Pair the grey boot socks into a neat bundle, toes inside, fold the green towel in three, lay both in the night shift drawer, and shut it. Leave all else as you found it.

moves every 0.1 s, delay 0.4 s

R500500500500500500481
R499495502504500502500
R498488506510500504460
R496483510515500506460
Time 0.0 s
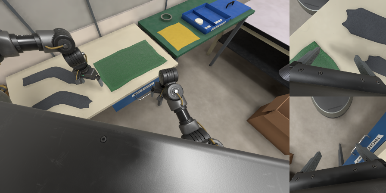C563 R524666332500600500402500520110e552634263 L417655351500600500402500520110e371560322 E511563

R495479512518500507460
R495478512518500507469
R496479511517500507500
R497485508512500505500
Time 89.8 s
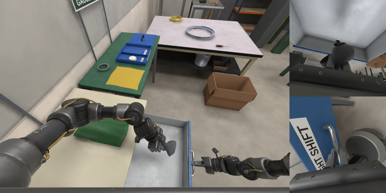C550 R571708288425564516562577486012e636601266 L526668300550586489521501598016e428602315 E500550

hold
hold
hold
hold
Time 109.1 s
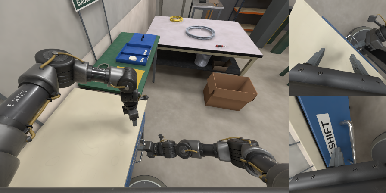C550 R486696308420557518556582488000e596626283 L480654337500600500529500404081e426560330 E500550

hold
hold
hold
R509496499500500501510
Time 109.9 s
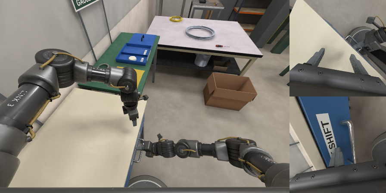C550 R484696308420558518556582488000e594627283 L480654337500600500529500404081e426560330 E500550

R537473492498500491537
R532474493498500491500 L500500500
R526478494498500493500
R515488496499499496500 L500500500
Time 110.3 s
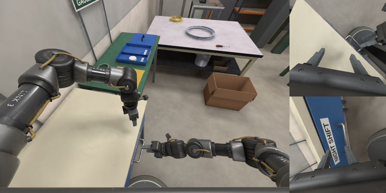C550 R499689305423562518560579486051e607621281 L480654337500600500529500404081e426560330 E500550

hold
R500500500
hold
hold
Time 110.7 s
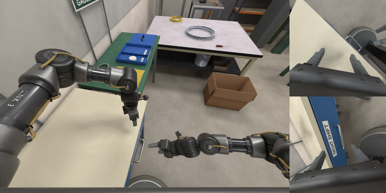C550 R511679302430570516568571484080e619611282 L481654337500600500529500404081e426560330 E500550

L499500500
hold
hold
hold
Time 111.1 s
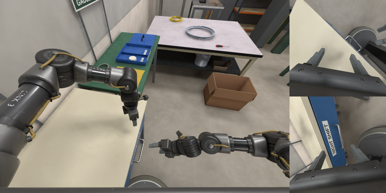C550 R512679302431571516569571485080e620610283 L480654337500600500529500404081e426560330 E500550

hold
hold
hold
hold
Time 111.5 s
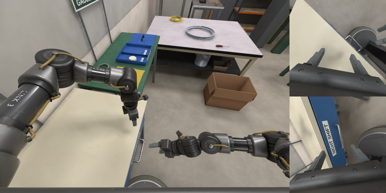C550 R512679302431570516569571485080e620610283 L480654337500600500529500404081e426560330 E500550

hold
hold
hold
hold
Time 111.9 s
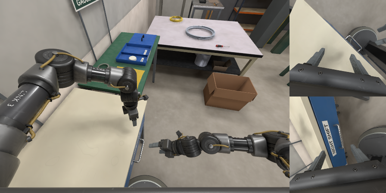C550 R512679302431570516569571485080e620610283 L480654337500600500529500404081e426560330 E500550

done
